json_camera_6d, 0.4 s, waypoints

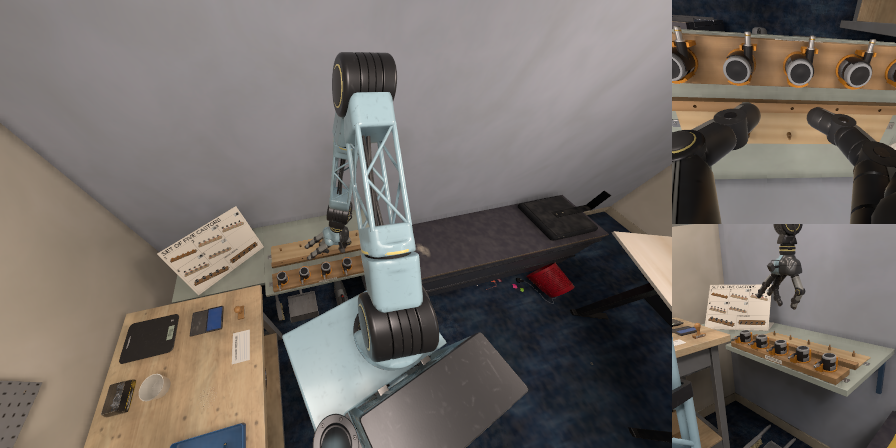R -10 120 1084, -7 60 80, -97 15 -20, 45, tips 0 -35 176, 30 124 157, 0 33 178, -30 125 157. Base. Camera 2049, 0 -61 -79
{"arm": {"position": [-0.010, 0.120, 1.084], "rotation": [0.240, 0.788, -0.567, -0.968, 0.150, -0.201], "gripper": 0.045, "thumb": [0.000, -0.035, 0.176], "index": [0.030, 0.124, 0.157], "middle": [0.000, 0.033, 0.178], "ring": [-0.030, 0.125, 0.157]}, "base": [0.000, 0.000, 0.000]}

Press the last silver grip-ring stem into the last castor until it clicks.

{"done": true}
